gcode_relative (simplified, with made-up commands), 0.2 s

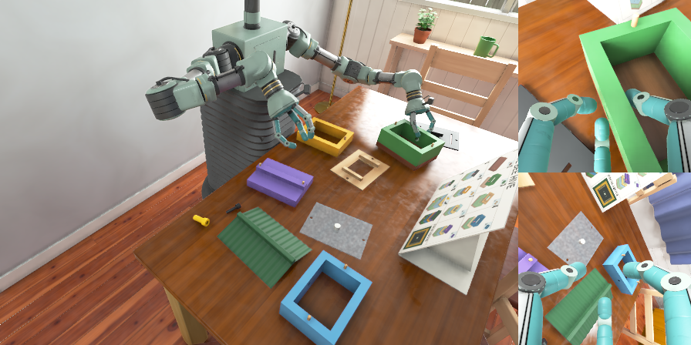R 504 -326 278, 76 -7 -65, 28 -87 42, 50, tips 0 -33 146, 28 17 146, -28 17 146. L 720 304 64, 59 -44 -67, -27 -90 35, 32, tips 0 34 147, 15 -10 143, -15 -12 144. Base. Camera 865 -974 807, -46 58 -68, 77 64 3

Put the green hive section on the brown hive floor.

T1 G91 G1 X0.0 Y0.3 Z0.1 A0.0 B0.0 C0.0 S50.1
T2 G91 G1 X-6.9 Y1.1 Z16.6 A0.0 B0.0 C0.0 S62.4
T2 M100 (thumb) 0.0 1.0 -0.8
T2 M100 (index) 4.4 -1.4 0.4
T2 M100 (middle) -2.9 -0.6 -0.2
